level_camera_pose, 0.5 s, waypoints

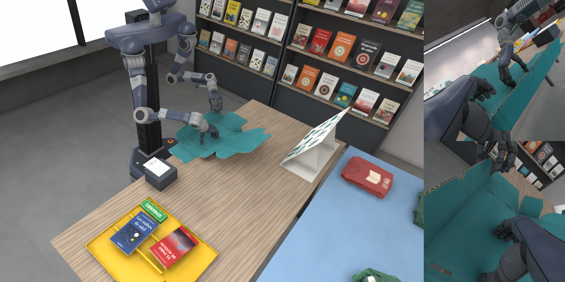R 51 1072 1232, 2 100 0, 69 -1 73, 75, tips 15 2 124, 21 91 126, 4 92 125, -12 91 122, -27 93 108. L 84 1021 1445, 11 83 -55, -14 56 82, 72, tips 15 -3 125, 21 -90 125, 4 -91 125, -12 -92 122, -28 -93 108. Base. Camera 1088, 5 66 75, 100 -7 0
R513768558502600500569499573075t500500500i500500500m500500500r500500500l500500500 L521755611511583445486556582072t500500500i500500500m500500500r500500500l500500500 B500500500

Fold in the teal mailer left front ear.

R512770558500600500568500573060t500502500m501494501 L537755605511596473473529592073l500499500
